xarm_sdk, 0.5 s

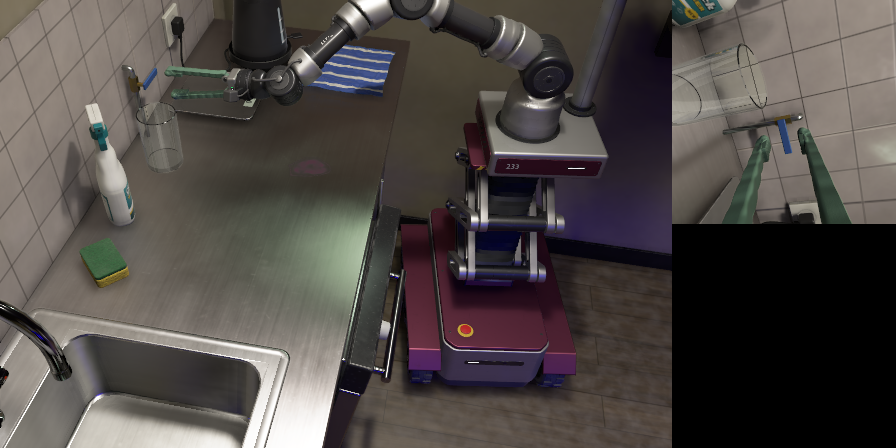R 171 -878 1071, -17 -98 -11, -4 -11 99, 42. Camera 1503 -501 1940, -71 0 -70, -2 100 2
arm.set_servo_cartesian([171.5, -878.1, 1070.8, 96.5, -1.0, -10.0])
arm.set_gripper_position(371)

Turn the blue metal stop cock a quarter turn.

arm.set_servo_cartesian([172.5, -882.0, 1070.8, 95.1, 0.4, -8.8])
